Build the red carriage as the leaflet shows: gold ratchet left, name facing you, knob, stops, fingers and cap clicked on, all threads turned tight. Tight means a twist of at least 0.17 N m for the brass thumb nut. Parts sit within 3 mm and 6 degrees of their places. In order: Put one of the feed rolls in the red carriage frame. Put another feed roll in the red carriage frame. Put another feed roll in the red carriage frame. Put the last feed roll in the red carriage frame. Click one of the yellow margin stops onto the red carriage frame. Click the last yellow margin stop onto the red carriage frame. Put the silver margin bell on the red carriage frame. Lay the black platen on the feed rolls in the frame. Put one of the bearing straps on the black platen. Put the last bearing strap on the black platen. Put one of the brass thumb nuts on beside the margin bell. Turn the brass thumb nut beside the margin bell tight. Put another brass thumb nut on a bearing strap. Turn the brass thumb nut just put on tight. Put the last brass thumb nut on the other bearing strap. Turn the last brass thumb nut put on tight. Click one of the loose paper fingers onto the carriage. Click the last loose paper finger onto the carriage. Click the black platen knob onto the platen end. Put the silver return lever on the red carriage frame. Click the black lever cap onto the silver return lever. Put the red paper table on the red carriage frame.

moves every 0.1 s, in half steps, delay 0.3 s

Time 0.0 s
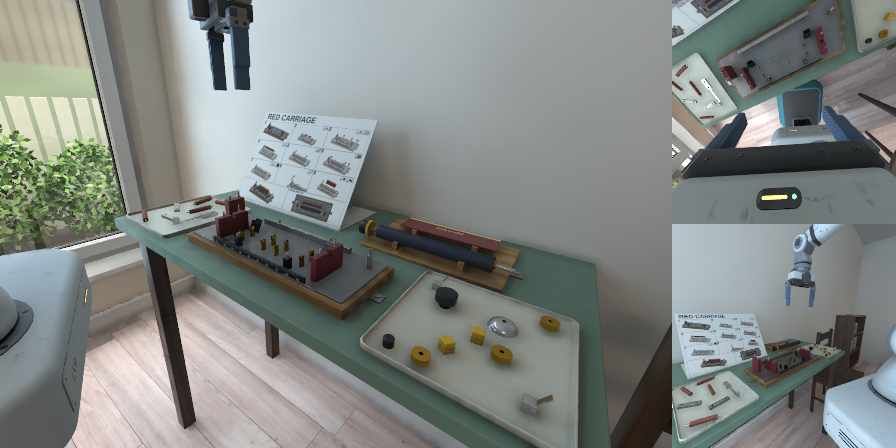C522 R461499385500600499556500417110e409417311

hold
B504500502
B514500505
B526500511
B534501516
B535501519
B528501518
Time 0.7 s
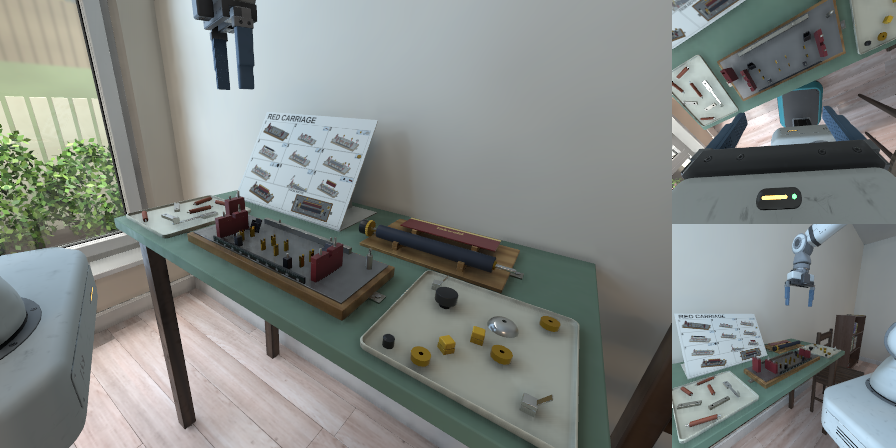C522 R465499388500600500556500417110e413417314

B516501513
hold
hold
hold
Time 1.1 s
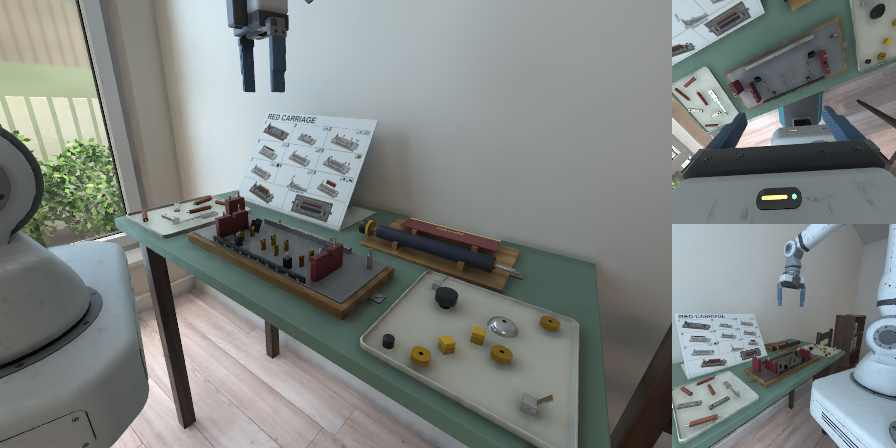C522 R472499396500600499559500419110e422417320

hold
hold
hold
R494502518500498500500 B500500500
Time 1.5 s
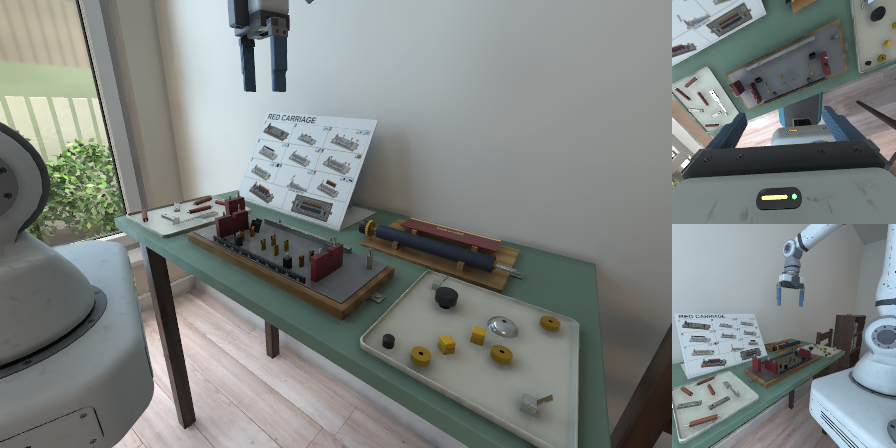C522 R472499396500600499559500419110e422417321

R487508540500496500500
R475522572500494500500
R463534590500492500486
R451548603500490500500
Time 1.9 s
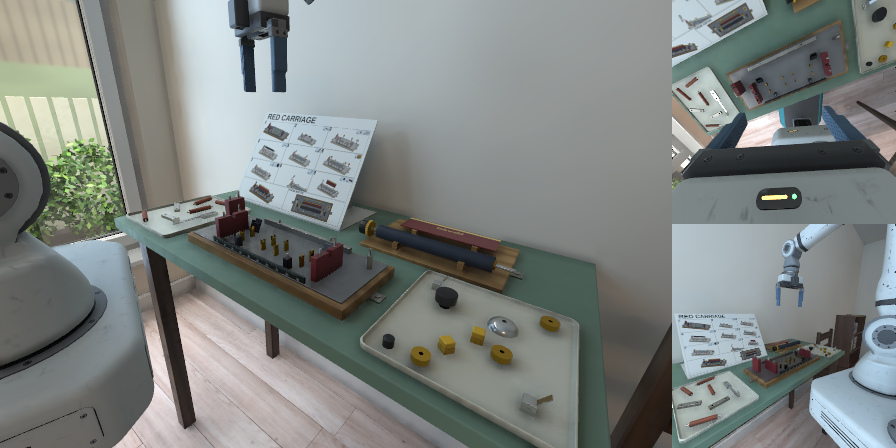C522 R471499400500600500560500420110e423418323

R441558606500490500460
R435566601500490500460
R431572596502490501460
R428578591502490501460
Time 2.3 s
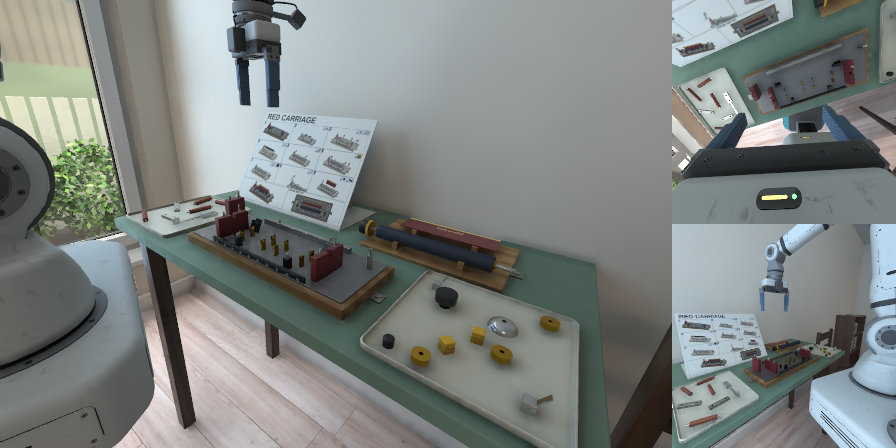C522 R462508419500600499565499424101e429420337

R424582585502490501460
R419586579502492501460
R418586573502492501460
R416590567502492501500
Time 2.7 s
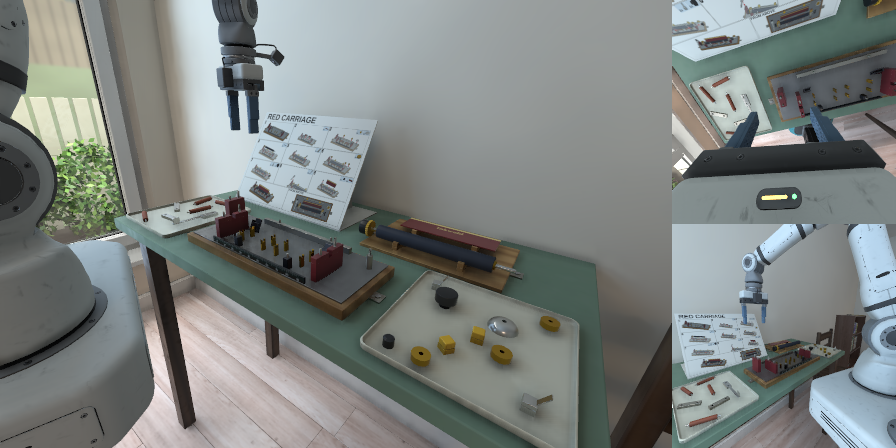C522 R448524437500600498570499428065e429425356

R417594562500492500500
R417598555500492500500
R418600551502492501500
R424596543502494501500
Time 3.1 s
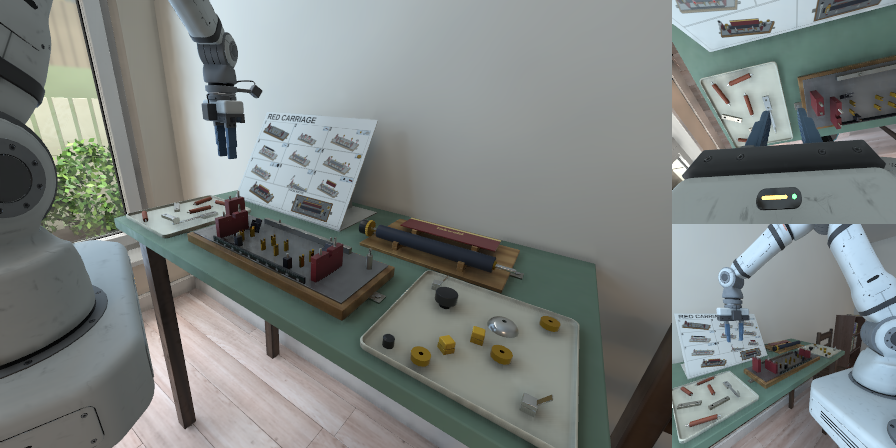C522 R431542451500600498574499432029e425434373

R436590534502496501500
R455570523
R472550514502498501500
R488524506
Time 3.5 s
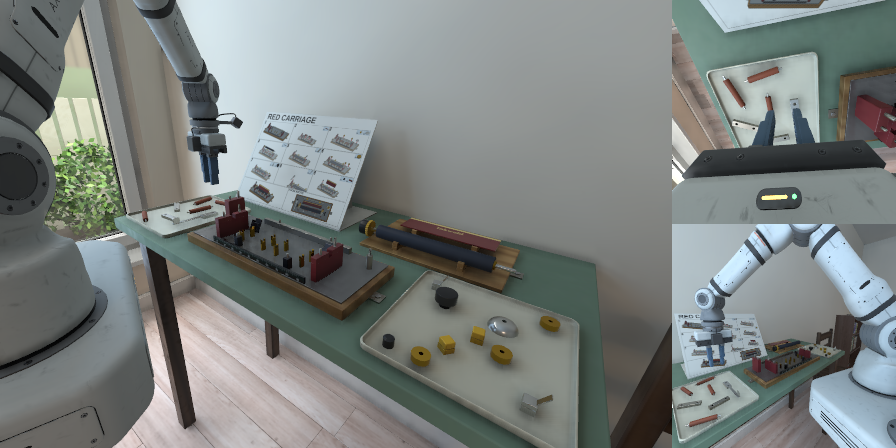C522 R416561460500600498576499436025e419445387

R496510502
hold
hold
R492512491500498500500
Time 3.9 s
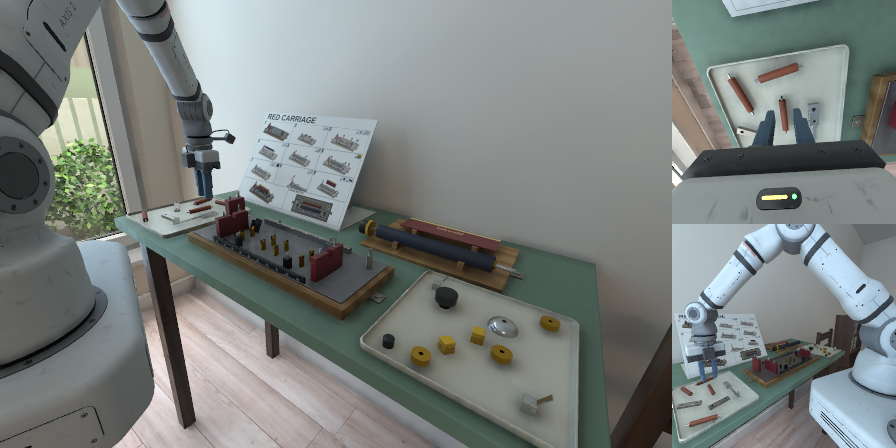C522 R412568462500600499577499436025e417449391

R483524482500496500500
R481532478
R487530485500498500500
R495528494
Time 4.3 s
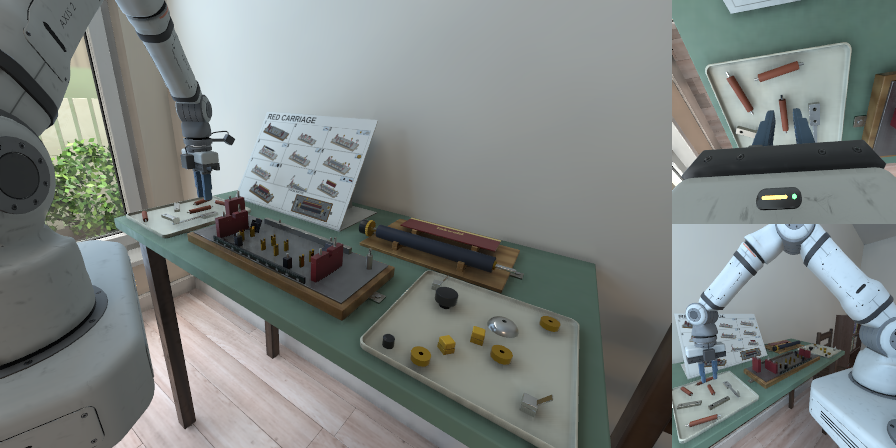C522 R411570460500600499578500437025e416449391

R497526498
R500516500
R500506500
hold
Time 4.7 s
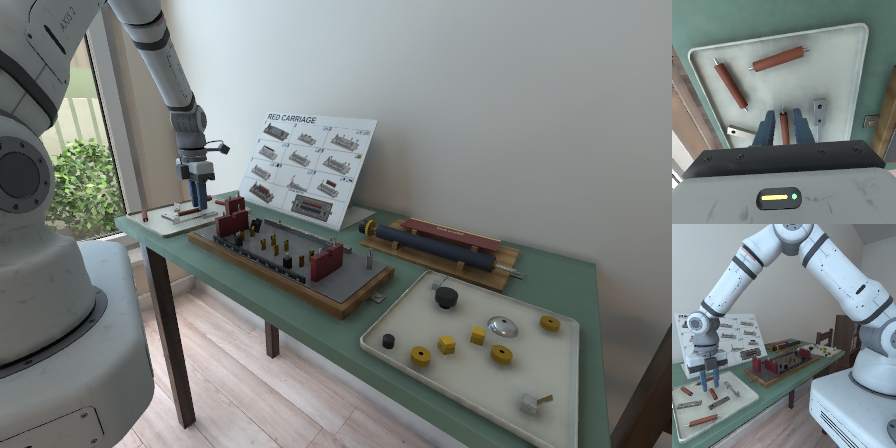C522 R409576458500600499578499438025e415451393

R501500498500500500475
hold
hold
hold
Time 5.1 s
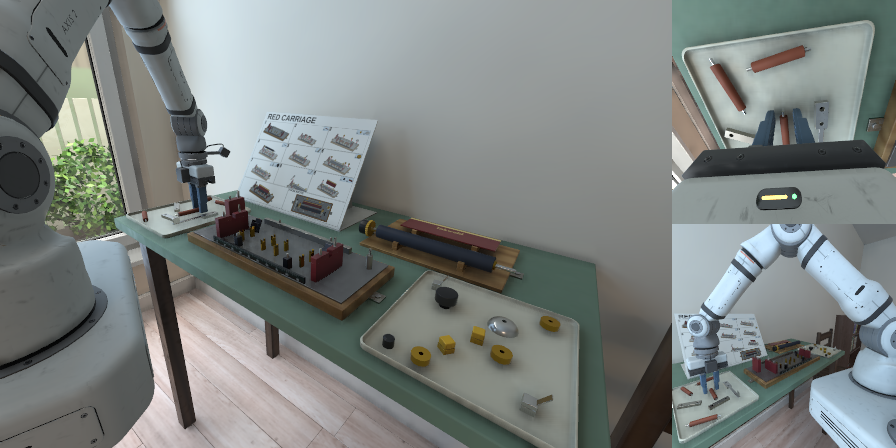C522 R409577458500600499578499438024e415451393

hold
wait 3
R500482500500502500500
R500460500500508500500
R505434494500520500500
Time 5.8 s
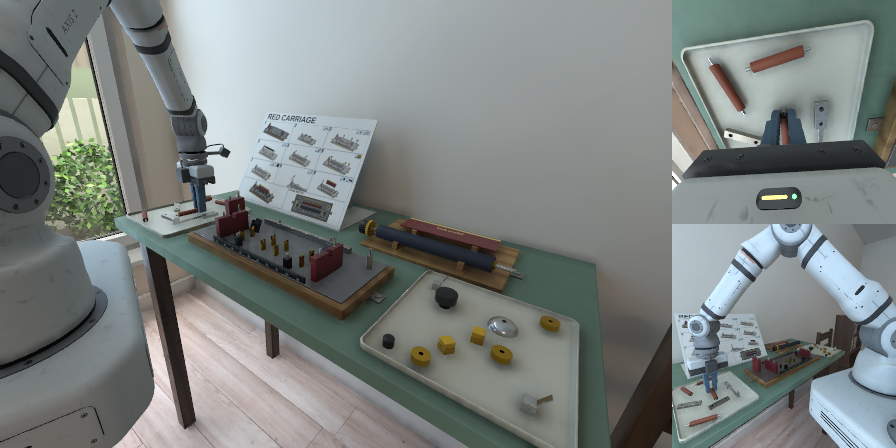C522 R409577458500600499578499438011e415451393

R514418485500534500500
R529412472500544500500
R545416459500548500500
R558432444497548500500
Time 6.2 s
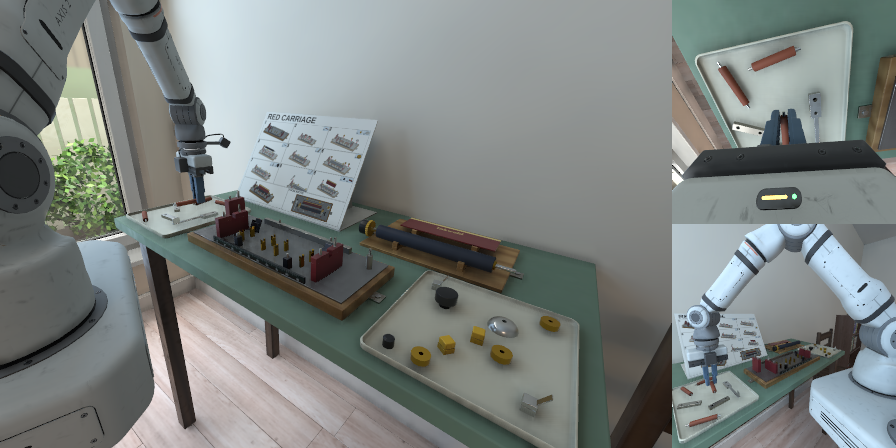C522 R410566457500600499570500428011e416445387

R567448436498548499500
R575466429498548499500
R577476426500550500500
R580486425500550500500
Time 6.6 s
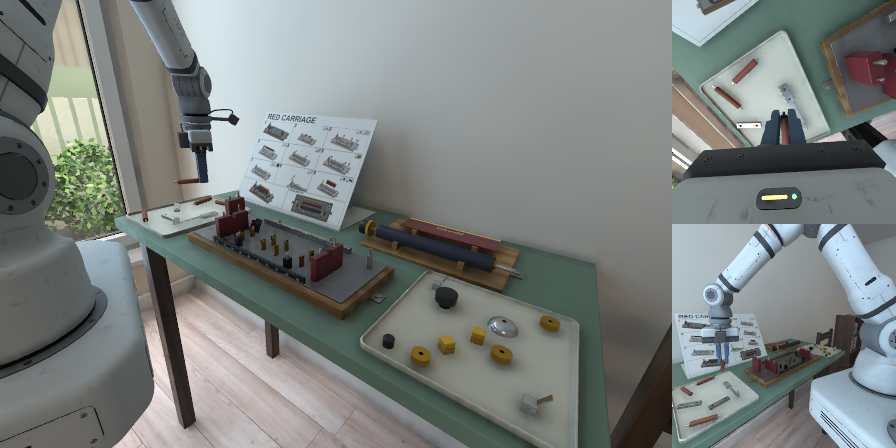C522 R421551447499600499542499409011e421434374

R580492425498548499500
R579498424498548499500
R577502426498548499500
R579508424498548499500
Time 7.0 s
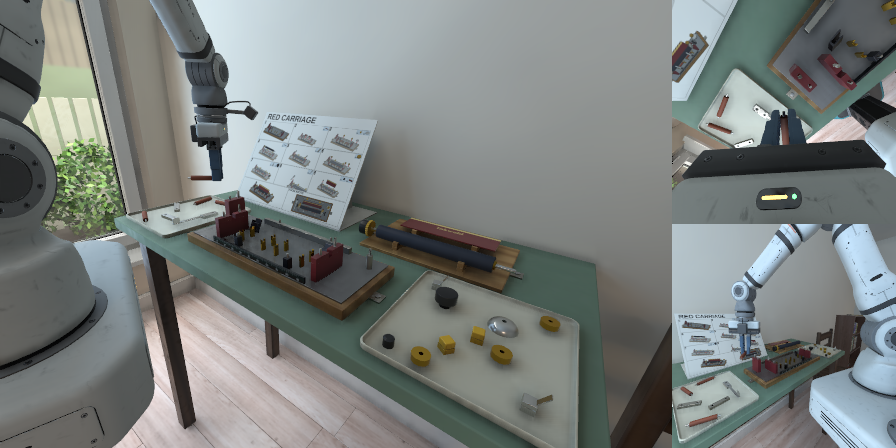C522 R437548432499600499509499400011e427428362

R579514427498548499500
R578524429500550500500
R574534431500548500500
R561548441498546499500
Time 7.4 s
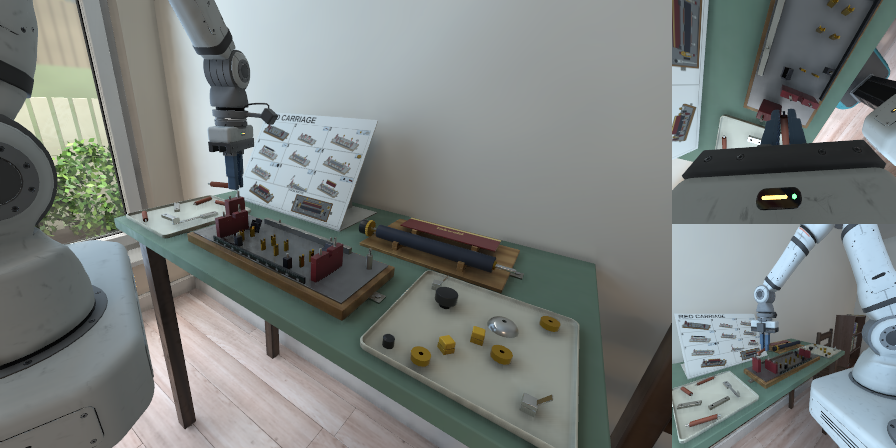C522 R452549417499600499476499403011e432425354

R544556456498540499500
R524554475498528499500
R510542490500514497500
R501522498
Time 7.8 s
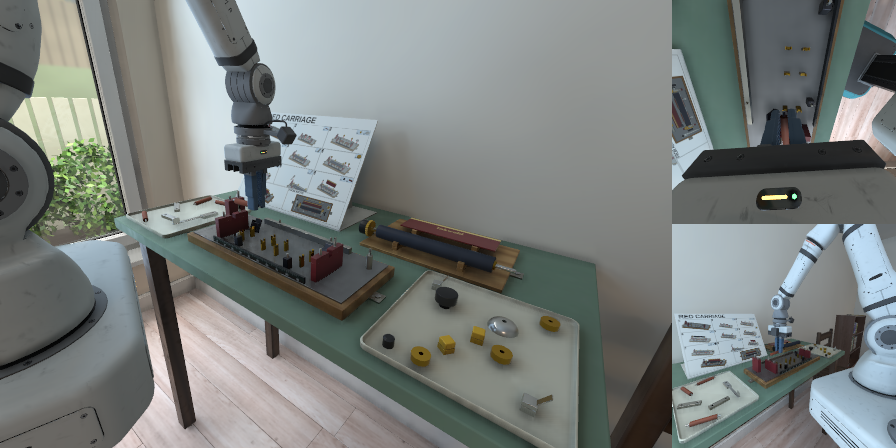C522 R465558405498600499446498416011e439426354

R499508502500502500500
hold
hold
hold
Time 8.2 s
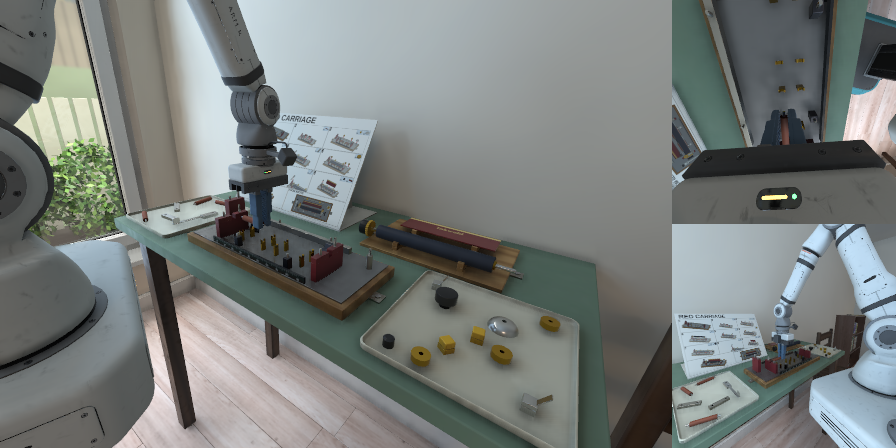C522 R466564403499600499441499420011e441428357

R500506500505496504500
R499512502508494506500
R500516500
R500516500
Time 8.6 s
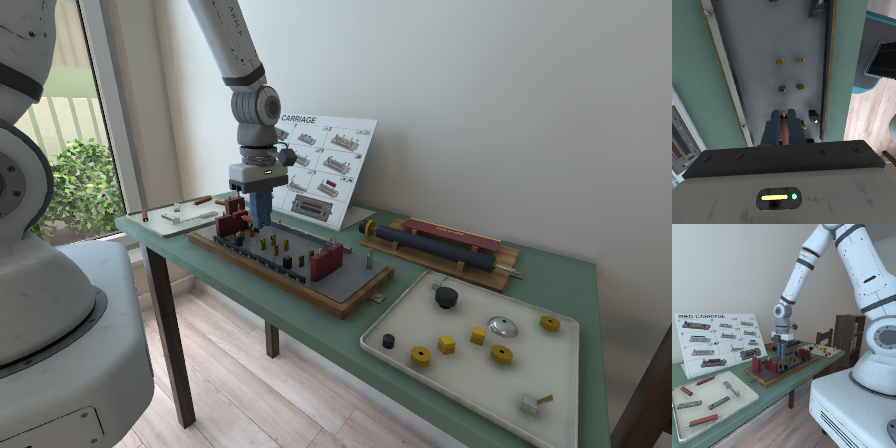C522 R466564404498600500441499419011e442428357

R498514499
R498516499
hold
hold
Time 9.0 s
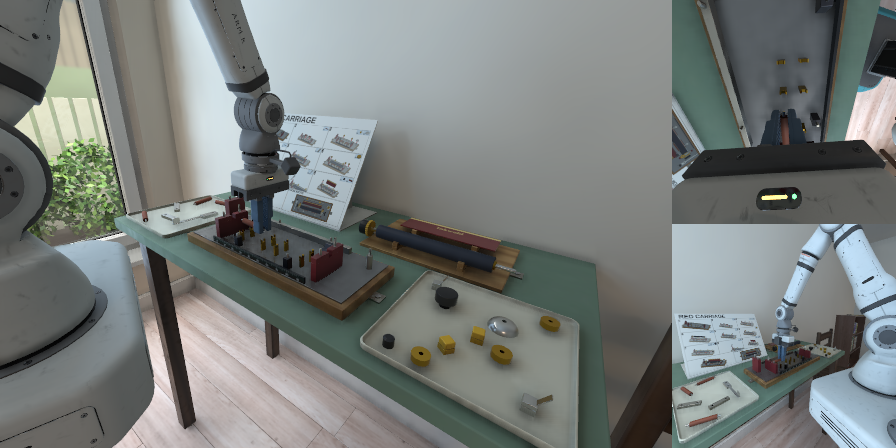C522 R466567404496600503442500418011e444429358

hold
R498496499
R498488499
R500478500
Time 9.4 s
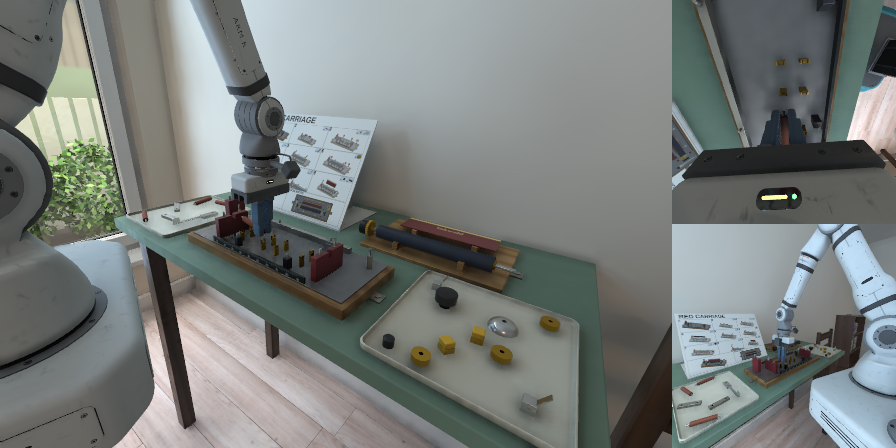C522 R466568404496600503442500418011e444429359

R500478500
R500486500
hold
R500498500
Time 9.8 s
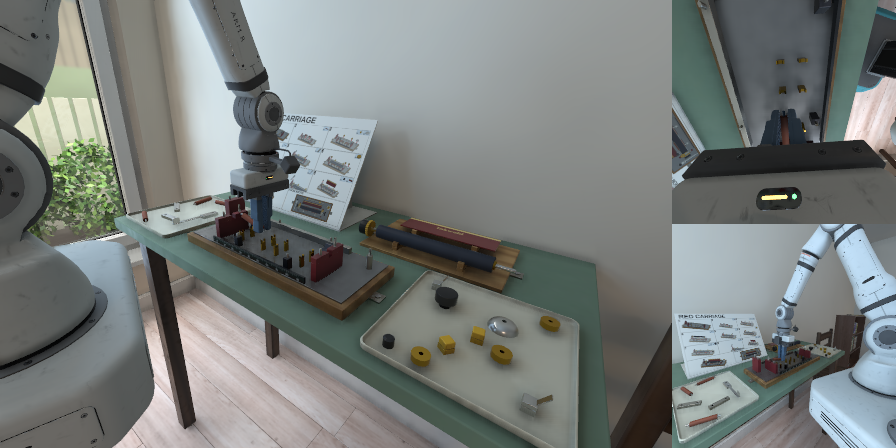C522 R466565403496600502442500418011e443428357

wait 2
R500502500491500488500
R501506498483500477500
R501506498478500470500
R503504500481500473500
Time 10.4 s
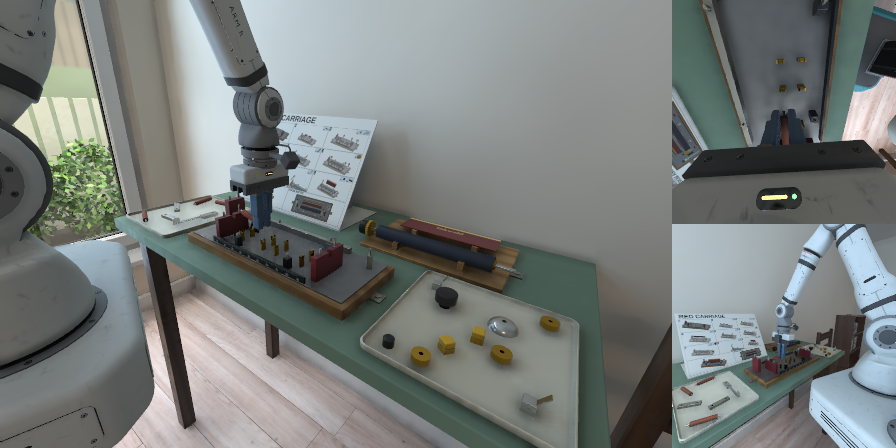C522 R466564403497600502442500418011e442428357

R503500500489500481500
hold
R501506498
R501512498500500500500
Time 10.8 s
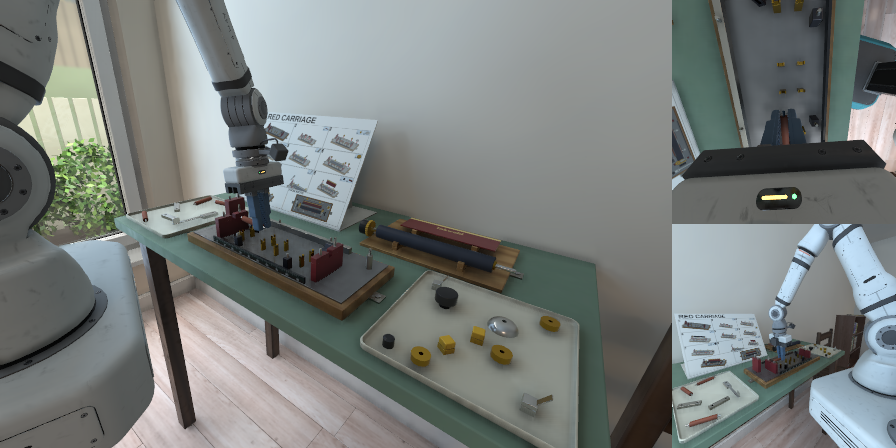C522 R466565403515598488443499418011e438429362

R500516500
R500514500
hold
hold
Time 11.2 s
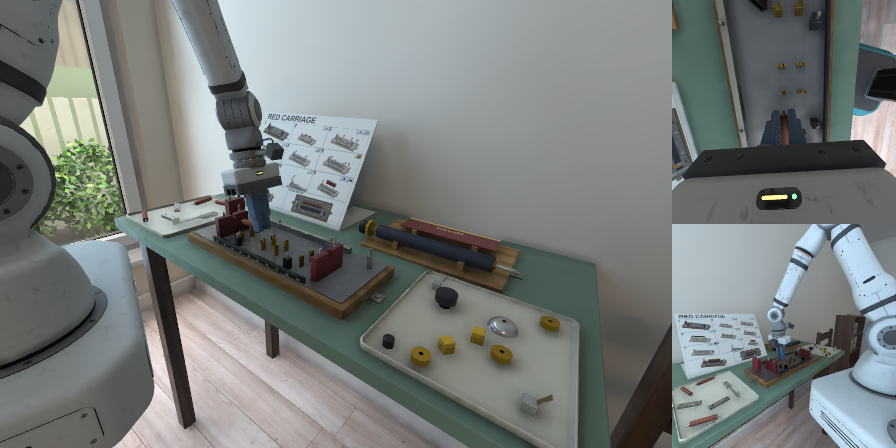C522 R466566403517598488443500418011e438430363

hold
R499496502
R499488502
R500480500
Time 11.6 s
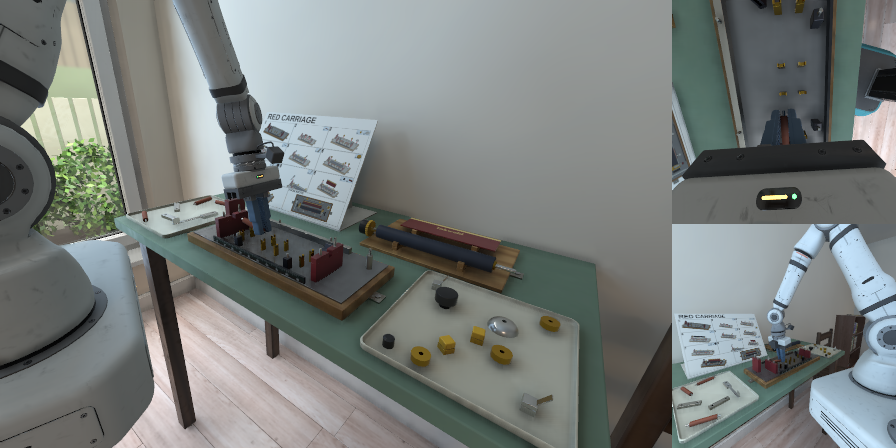C522 R466567403517598488443500418011e439430364

R501478498
R500484500
hold
hold
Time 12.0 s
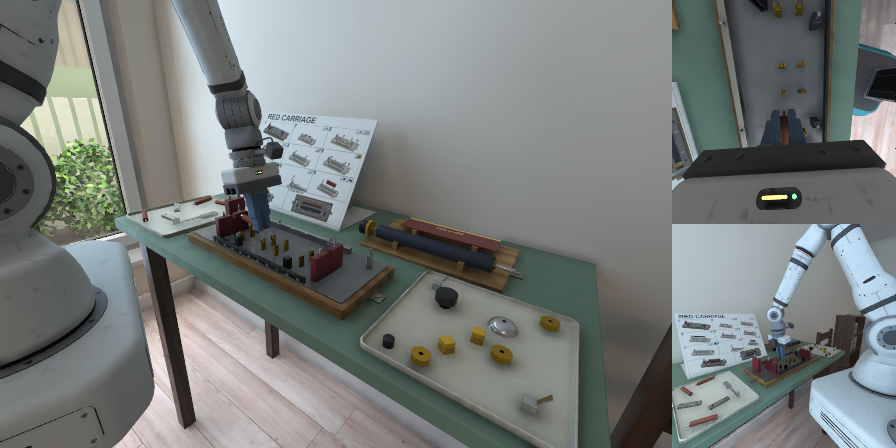C522 R466564403517598488443500418011e438429362

hold
R513500490492502491500
R525500481486502482500
R530498478484504478500
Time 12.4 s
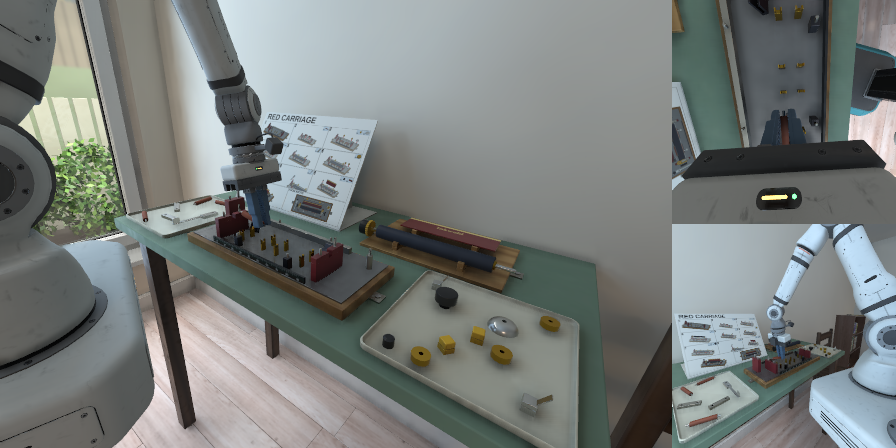C522 R466563403517598488443500418011e437429361

R526498480487502477500
R517498488491502485500
hold
R502498501498500499500
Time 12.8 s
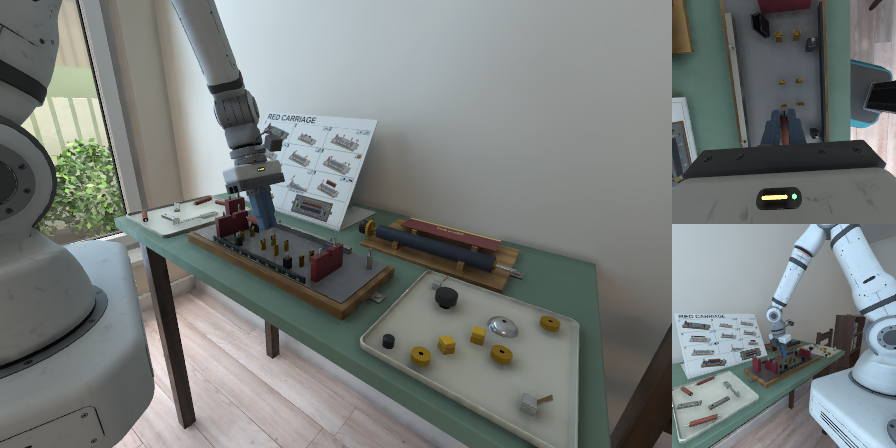C522 R471563399529593478441500419011e437430364

hold
hold
R500506497
R500512497
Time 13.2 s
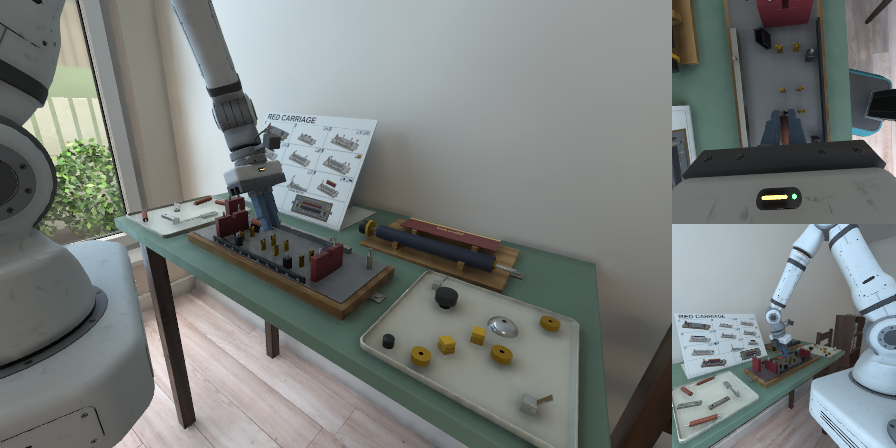C522 R472563399532592476441500419011e437430365

R500516497
R500516500
R500516500
R500514500
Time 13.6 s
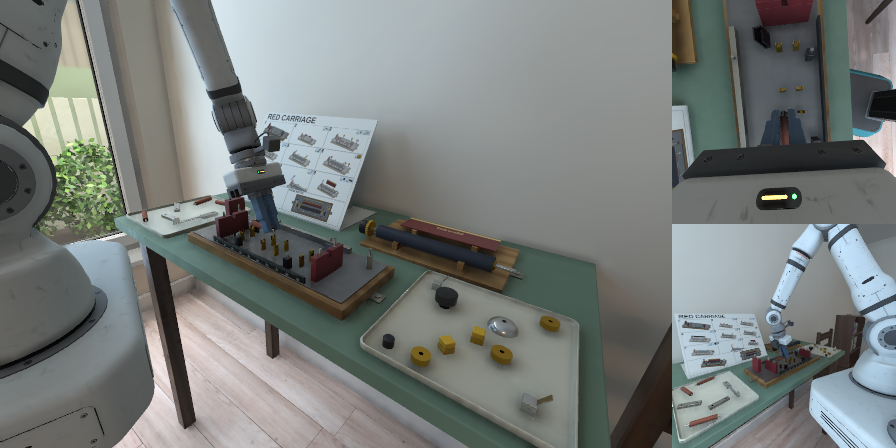C522 R472565399532592476441500419011e438431366

hold
hold
hold
R500500500500500500511
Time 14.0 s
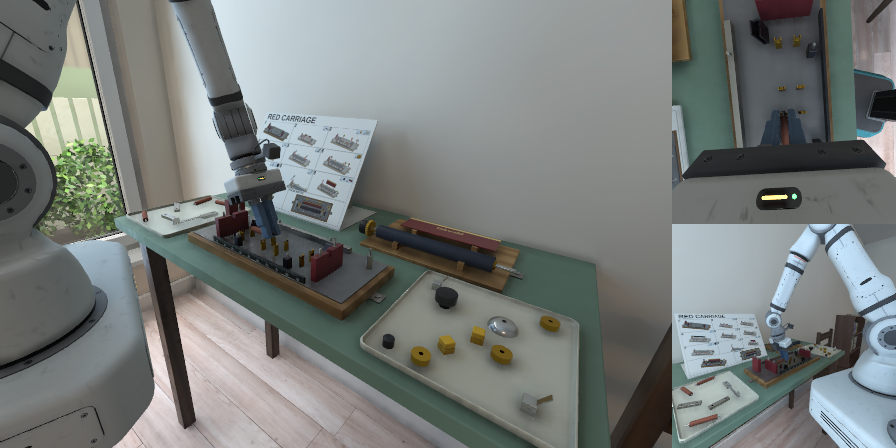C522 R472568399532592476441500419011e438432368

hold
hold
hold
hold
hold
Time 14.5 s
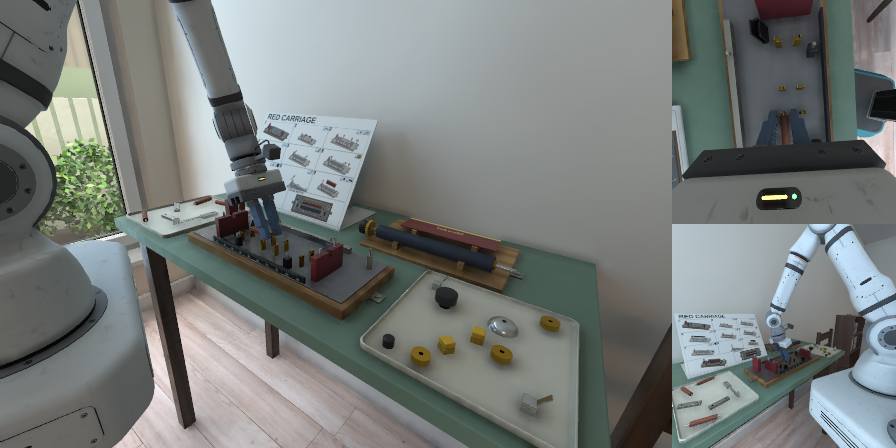C522 R472568399532592476441500419022e438433368

R500482500500498500500
R498460503500494500500
R487436517502480504500
R472426536504464508500
R452432559505454509500
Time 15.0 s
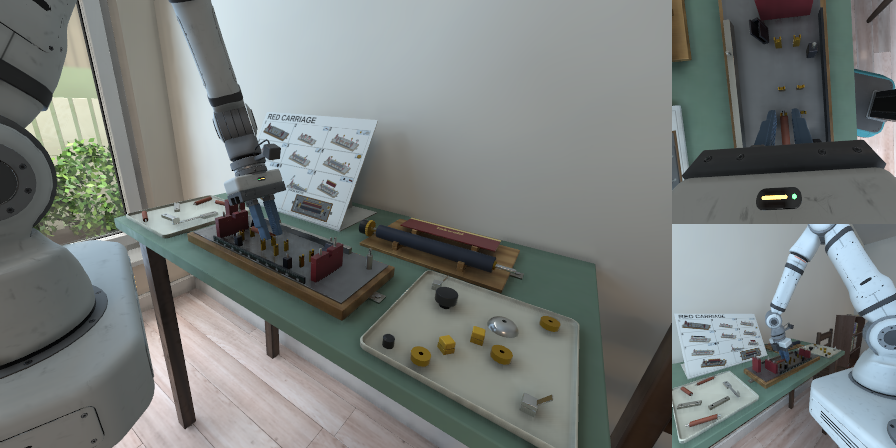C522 R472566399532592477442500419022e437431365

R437448575504450511500
R427464585501450511500
R425474591501450511503
R423484590501450511500
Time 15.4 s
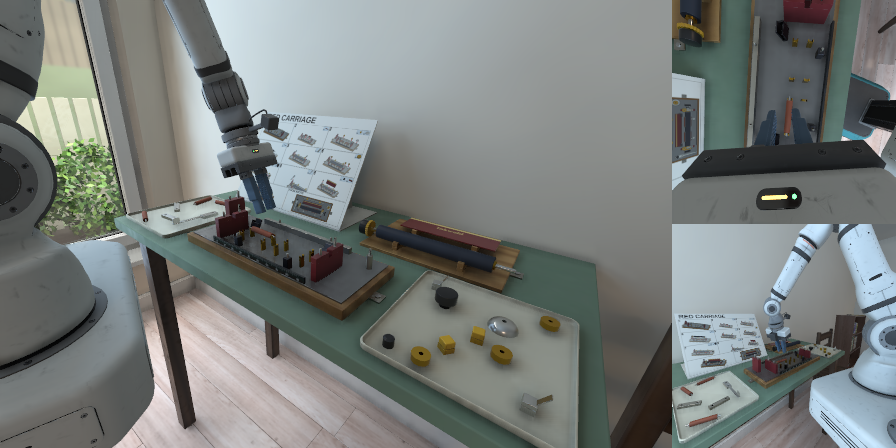C522 R465552407532594487463500407022e430425356

R422490591502448514500
R420494590500448513500
R420498590500450513500
R420502590499450512500
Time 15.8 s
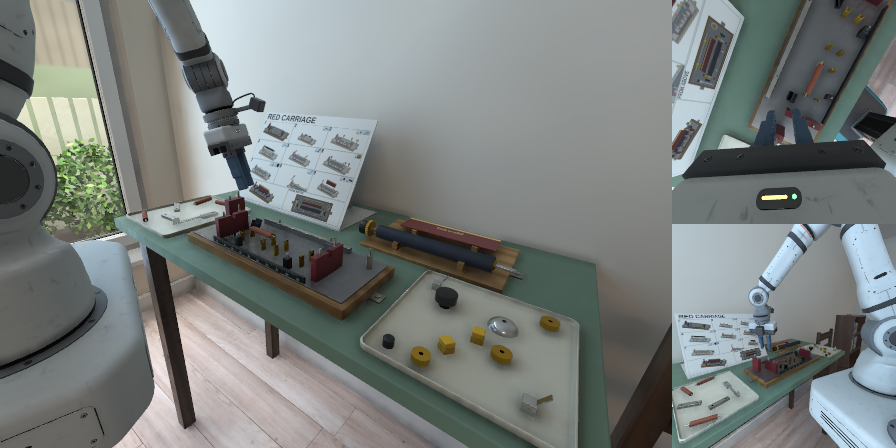C522 R450547425527596498498499400025e426426360

R420504590496450512500
R420508587496448512500
R420512587496448512500
R421520586494450511500
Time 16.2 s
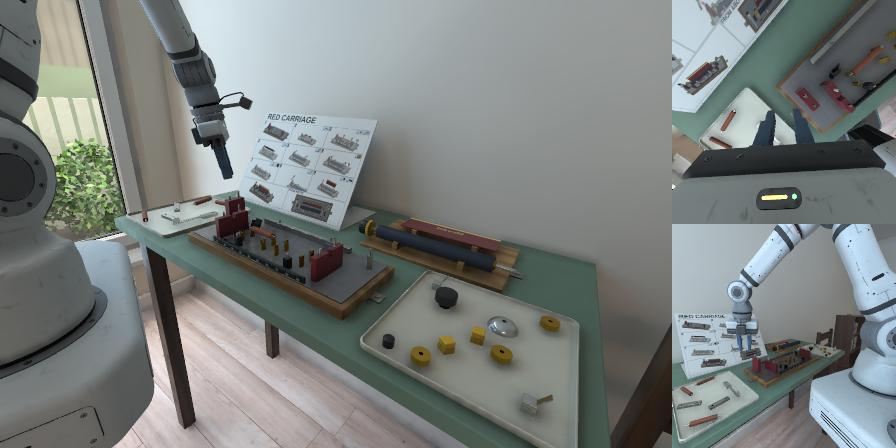C522 R435547443518598505533499406025e422431369

R423528584493450510500
R425540581493448510500
R430550575494448508500
R444566563492450507500
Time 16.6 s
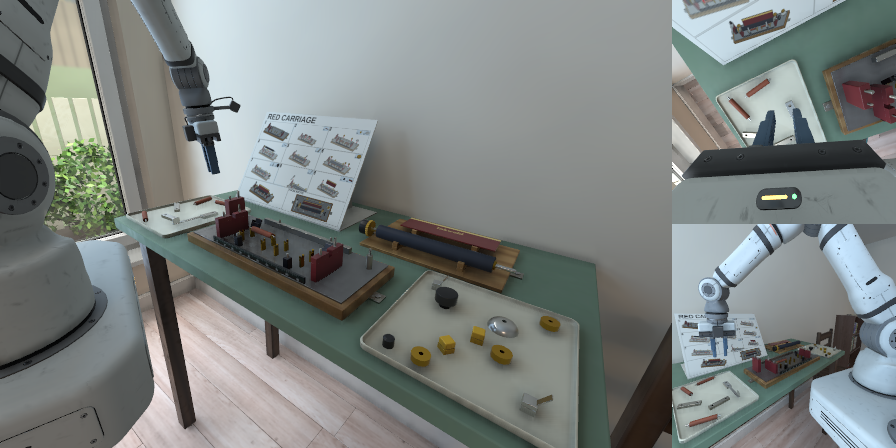C522 R419550461509599506564499423025e417440382

R457578545491454505500
R475572526494464505500
R489554511498474503500
R496528502499486502500
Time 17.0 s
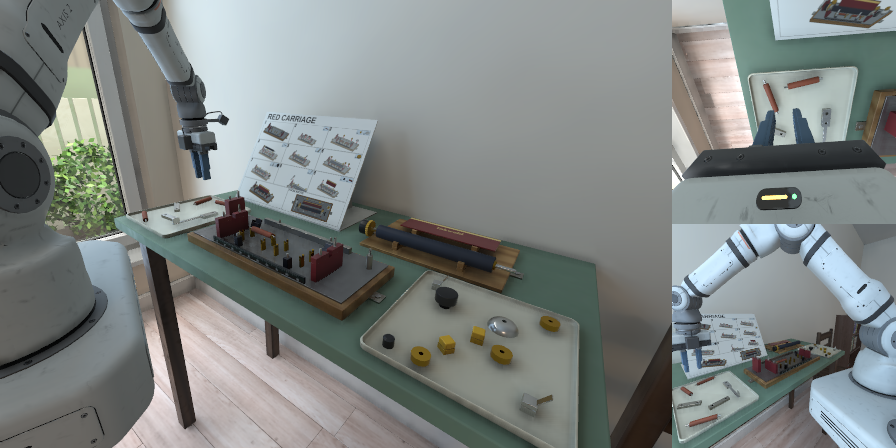C522 R406561475502600502586499450025e413455396

R500510500
hold
hold
hold
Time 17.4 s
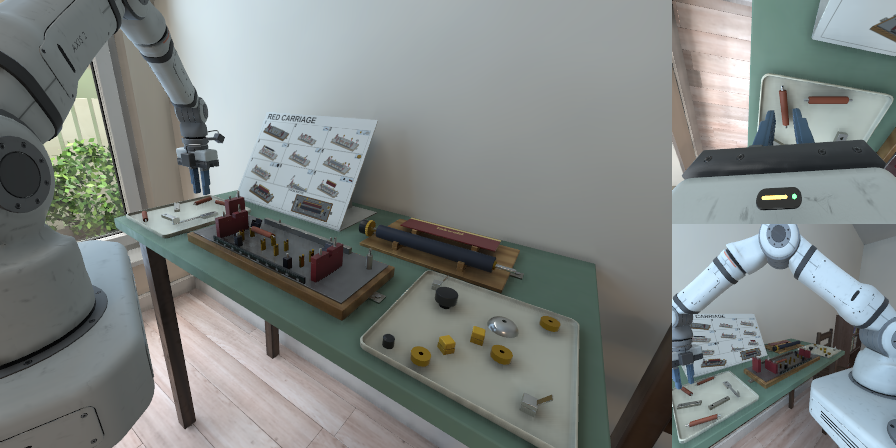C522 R403571478500600499593500464025e412461400

hold
R501512498
R501524498
R501532498
R502528501
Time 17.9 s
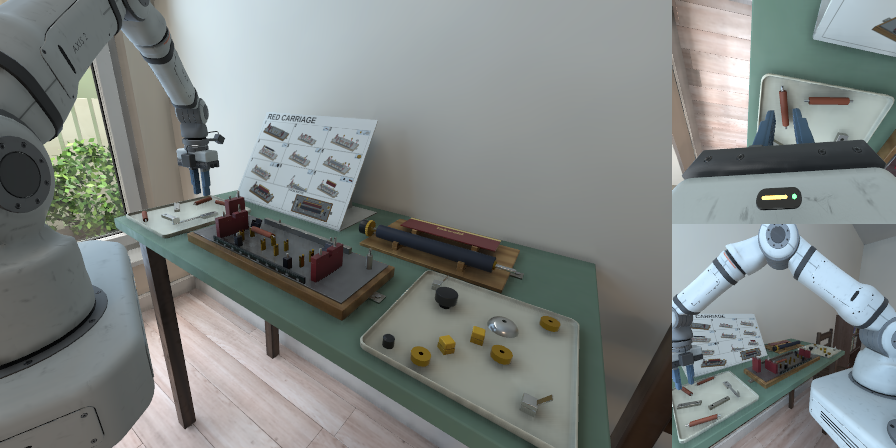C522 R403571478500600499593500464025e412461401

R500518500
hold
hold
R500498500500500500475
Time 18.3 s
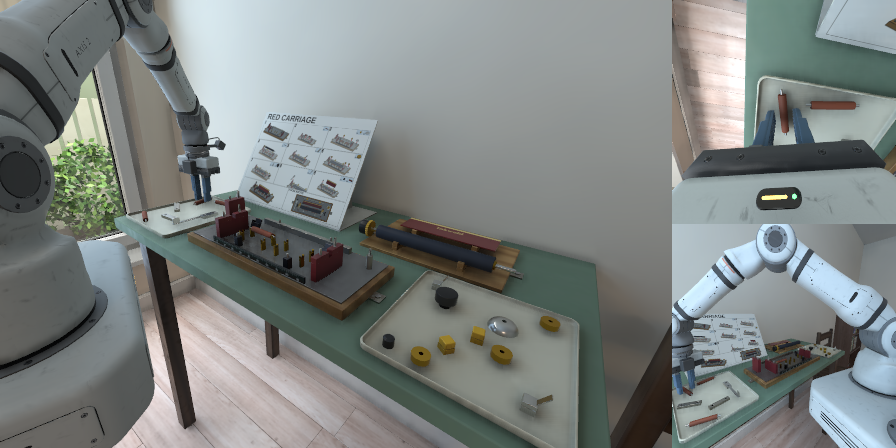C522 R404577477500600499593500464025e412464402

hold
hold
hold
hold
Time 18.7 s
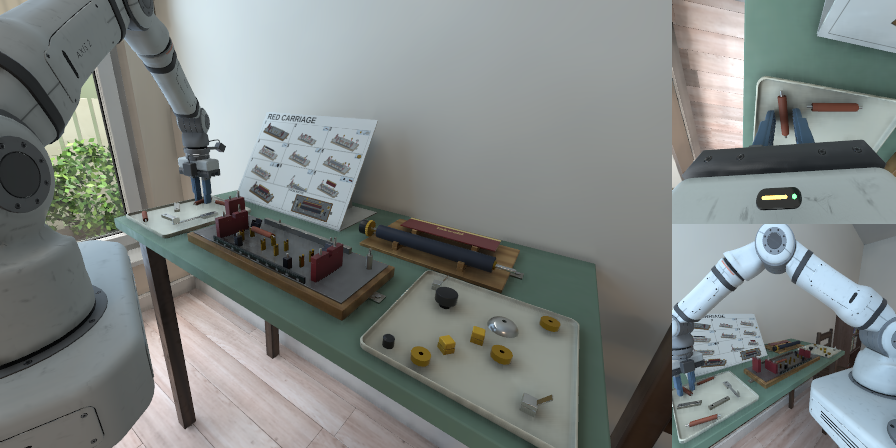C522 R404577477500600499593500464016e412464402

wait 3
R501480498500504500500
R502458497500508500500
R511432489500520500500
R523420477500530500500
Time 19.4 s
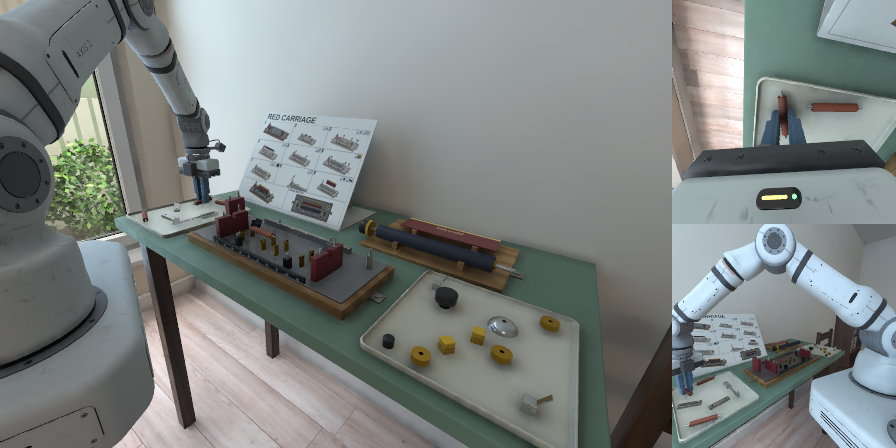C522 R404576477500600499593500463011e412463402

R539416459500540500500
R552424442500542500500
R564442430500544500500
R573456425500542500500
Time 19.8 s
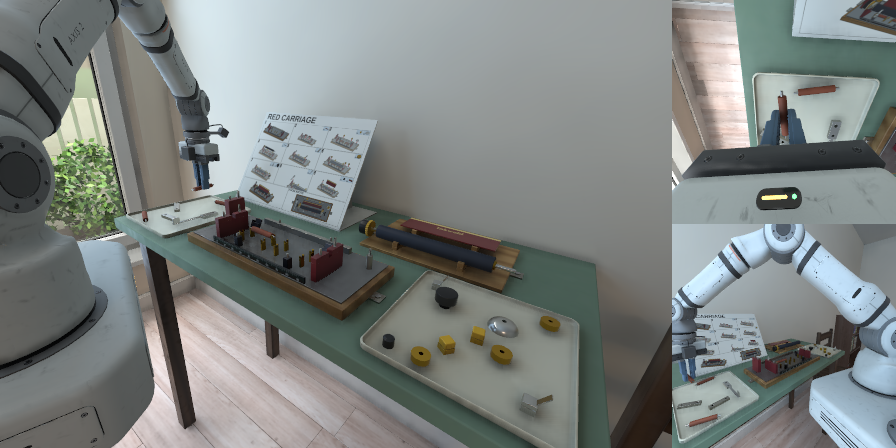C522 R408561473500600499584500446011e415453394

R577468420498544499500
R576474417498544499500
R576482417498544499500
R578486419500542500500
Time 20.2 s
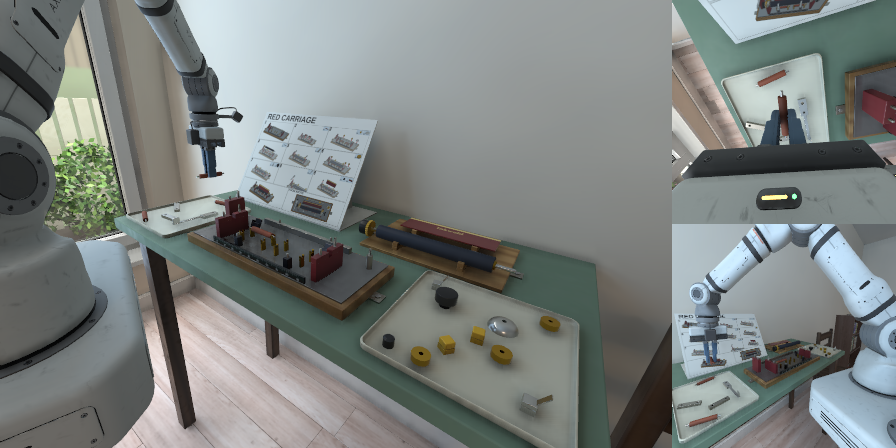C522 R422551458499600500565500424011e422440381

R579490417499542502500
R579494417498542499500
R577498416498544499500
R576500417498544499500
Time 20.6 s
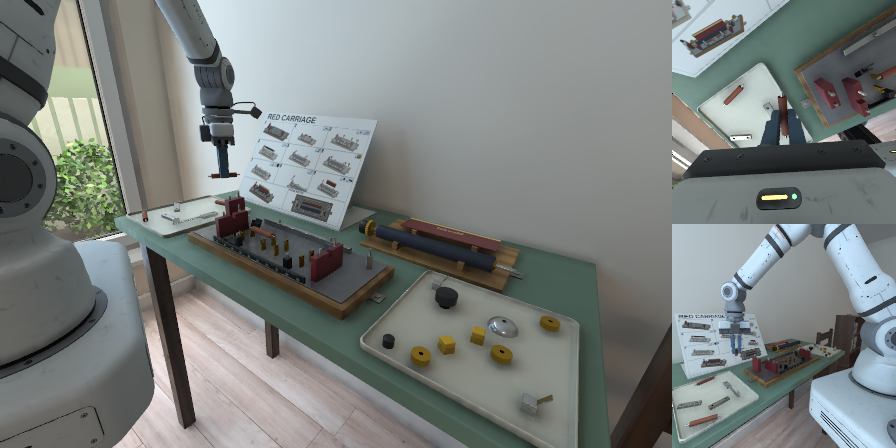C522 R437548442499600500539500408011e428431369

R577500416500542500500
R579502417498542499500
R579504417498542499500
R578508419498544499500
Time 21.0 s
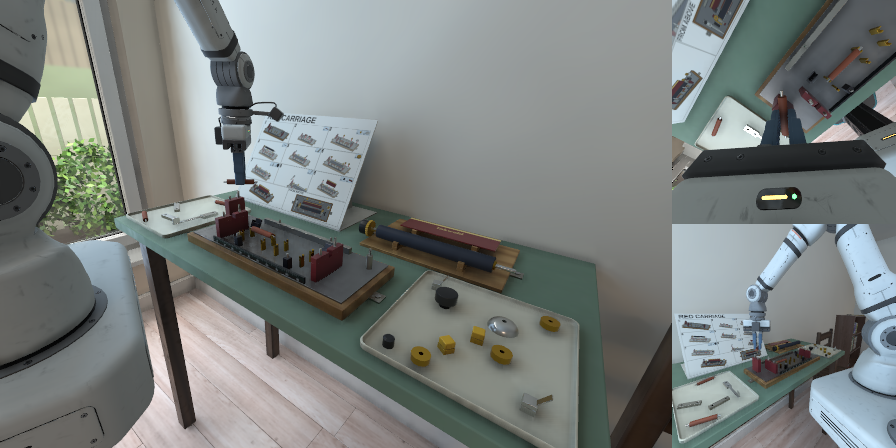C522 R452548425499600500510500400011e433427358

R579512417500544500500
R578514419498544499500
R578520419498542499500
R573530422498542499500
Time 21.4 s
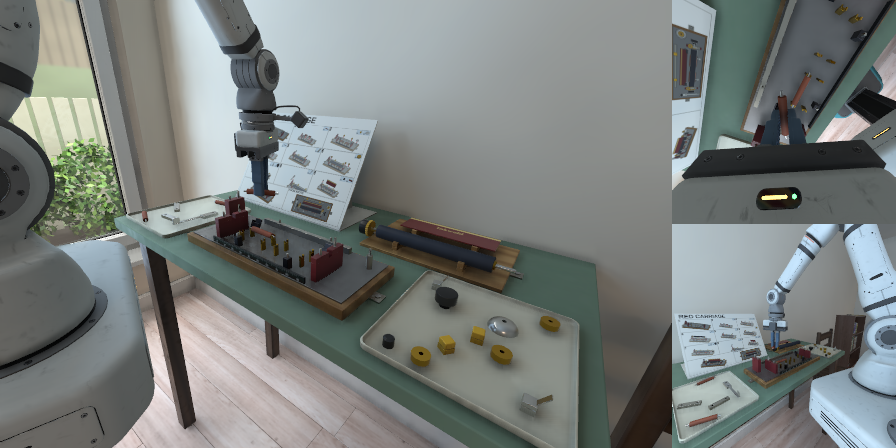C522 R468549408499600500479500402011e438424350

R564542430498540499500
R553552445498536499500
R533552467500524497500
R514542485501514498500
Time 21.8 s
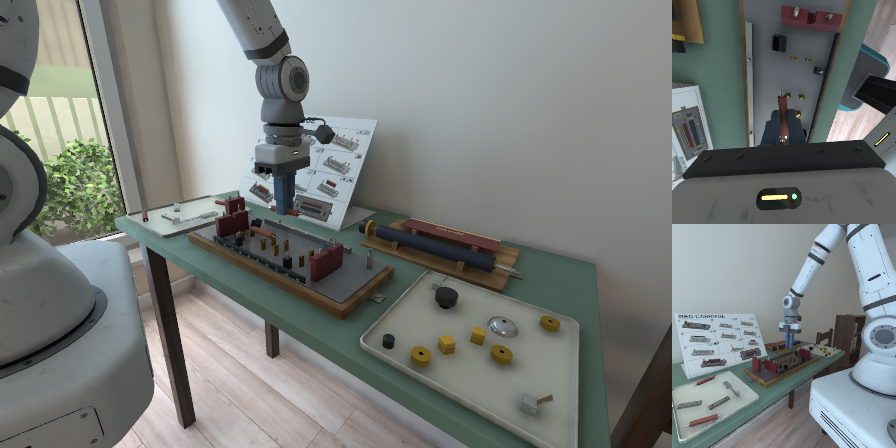C522 R482555392499600500452499412011e445424346

R501524498
R499508502500502500500
hold
R500498500
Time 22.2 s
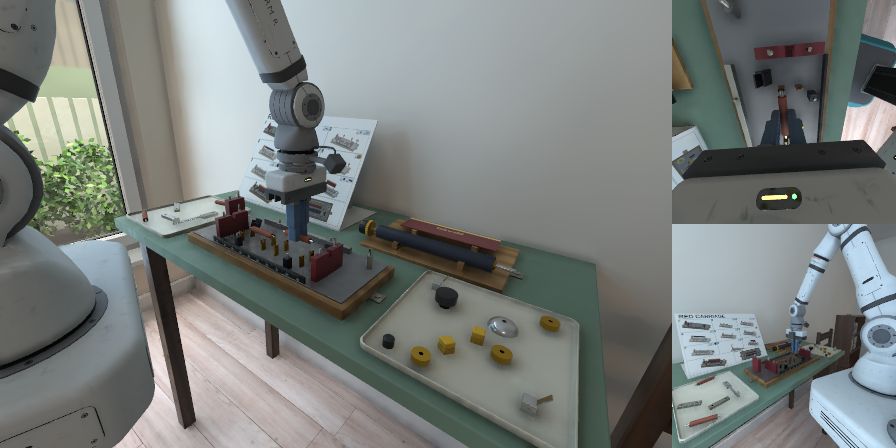C522 R486563388499600500441500419011e451427349

hold
R500502500
R502508501
R502512501
R500514500
